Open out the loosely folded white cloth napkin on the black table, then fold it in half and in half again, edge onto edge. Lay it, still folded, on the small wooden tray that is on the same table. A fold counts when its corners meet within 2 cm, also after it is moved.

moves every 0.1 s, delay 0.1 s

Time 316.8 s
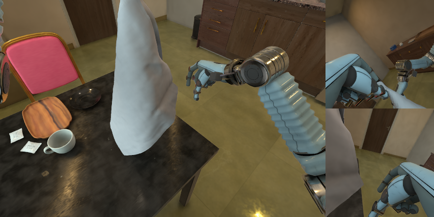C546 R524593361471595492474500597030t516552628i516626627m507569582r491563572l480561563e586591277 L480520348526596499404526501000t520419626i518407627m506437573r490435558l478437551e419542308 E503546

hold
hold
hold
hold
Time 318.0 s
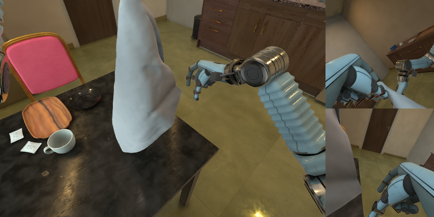C546 R524593361471595492474500597030t516552628i516626627m507569582r491563572l480561563e586591277 L480520348526596499404526501000t520419626i518407627m506437573r490435558l478437551e419542308 E503546

hold
R493500498500499500500
R485500496
R481501495500499500500
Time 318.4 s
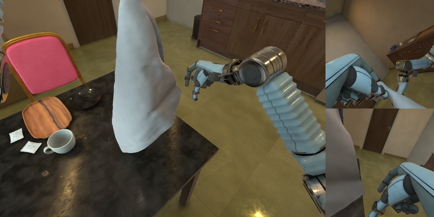C546 R522593361471595492474500596030t516552628i516626627m507569582r491563572l480561563e586591278 L480520348526596499404526501000t520419626i518407627m506437573r490435558l478437551e419542308 E503546

R480501495500498500500
R480500495
R481500496500499500500
R482501496
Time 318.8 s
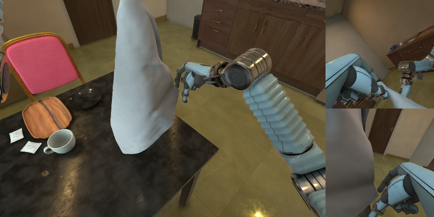C546 R514594358471595491472500596030t516552628i516626627m507569582r491563572l480561563e582592280 L480520348526596499404526501000t520419626i518407627m506437573r490435558l478437551e419542308 E503546

R485501496500499500500
R492500498
hold
hold
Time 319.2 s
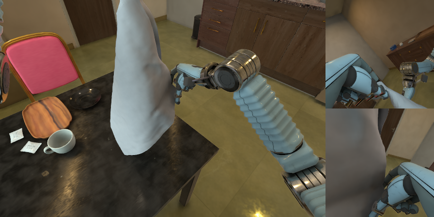C546 R508594357471595491471500596030t516552628i516626627m507569582r491563572l480561563e578592281 L480520348526596499404526501000t520419626i518407627m506437573r490435558l478437551e419542308 E503546

Rt500504500i500495500
hold
Ri500495500
Rt500503499i500495500
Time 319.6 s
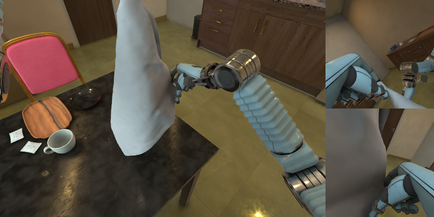C546 R509594357471595491471500596025t517554628i516621627m507570582r491563572l480561563e578592281 L480520348526596499404526501000t520419626i518407627m506437573r490435558l478437551e419542308 E503546

Rt500503499i500495500
Rt499504499i500495500
Rt499505500i500495500
Rt499505500i500495500
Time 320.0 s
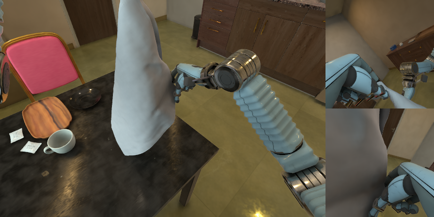C546 R509594357471595491471500596017t517559627i516615627m506570582r491563572l480561563e578592281 L480520348526596499404526501000t520419626i518407627m506437573r490435558l478437551e419542308 E503546

Rt500505499i500495500
Ri500495500
Rt499504499i500495500
Rt499505499i500495500
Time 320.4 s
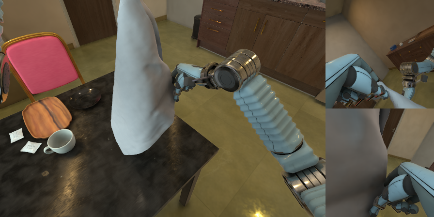C546 R509594357471595491471500596009t517564627i516609628m507570582r491563572l480561563e578592281 L480520348526596499404526501000t520419626i518407627m506437573r490435558l478437551e419542308 E503546

Rt499505500i500495500
Rt499505502i500495500
Rt499505500i500495500m500499500
Rt499505499i500495500
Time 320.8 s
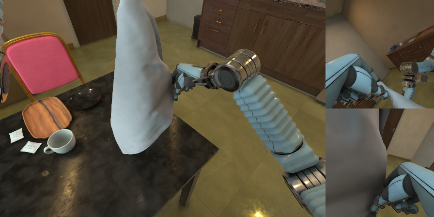C546 R509594357471595491471500596000t517570628i516605628m507569582r491563572l480561563e578592281 L480520348526596499404526501000t520419626i518407627m506437573r490435558l478437551e419542308 E503546

Rt499504498i501495500
Ri501495500
Ri501494499
Ri500494500
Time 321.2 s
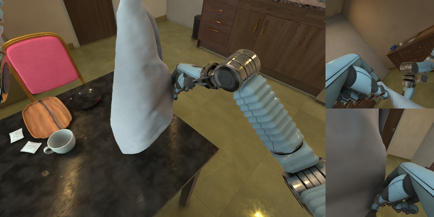C546 R509594357471595491471500596000t518574627i518601628m506569582r491563572l480561563e578592281 L480520348526596499404526501000t520419626i518407627m506437573r490435558l478437551e419542308 E503546

Rt498499500i500495500
Rt498493502i500495500
Ri500494499
hold
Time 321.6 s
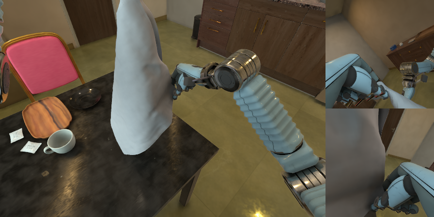C546 R509594357471595491471500596000t518572628i518597628m506567582r491563572l480561563e578592281 L480520348526596499404526501000t520419626i518407627m506437573r490435558l478437551e419542308 E503546

Ri501495500
Ri501495500
Ri500495500
Rt499504497i500496498m500501499r500500499l500500499
